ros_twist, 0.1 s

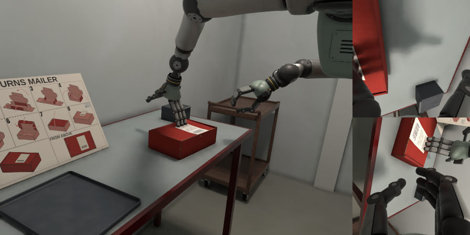R 450 -152 163, 64 44 -63, 51 37 78, 20, tips 0 -20 145, 23 18 146, 0 18 147, -23 17 146. L 699 24 100, 29 -1 -96, 96 2 29, 126, tips 0 103 125, 23 -102 129, 0 -102 129, -23 -102 129. Base. Camera -49 841 407, 61 -74 -28, -76 -65 6

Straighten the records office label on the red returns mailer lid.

right_twist: {linear: {x: 0.000, y: 0.000, z: 0.000}, angular: {x: 0.00, y: 0.00, z: 0.00}}
right_gripper: {position: 0.020}
right_thumb: {thumb_x: 0.000, thumb_y: 0.000, thumb_z: 0.000}
right_index: {index_x: 0.000, index_y: 0.000, index_z: 0.000}
right_middle: {middle_x: 0.000, middle_y: 0.000, middle_z: 0.000}
right_ring: {ring_x: 0.000, ring_y: 0.000, ring_z: 0.000}
left_twist: {linear: {x: 0.000, y: 0.000, z: 0.000}, angular: {x: 0.00, y: 0.00, z: 0.00}}
left_gripper: {position: 0.126}
left_thumb: {thumb_x: 0.000, thumb_y: 0.000, thumb_z: 0.000}
left_index: {index_x: 0.000, index_y: 0.000, index_z: 0.000}
left_middle: {middle_x: 0.000, middle_y: 0.000, middle_z: 0.000}
left_ring: {ring_x: 0.000, ring_y: 0.000, ring_z: 0.000}
cmd_vel: {linear: {x: 0.000, y: 0.000}, angular: {z: 0.00}}
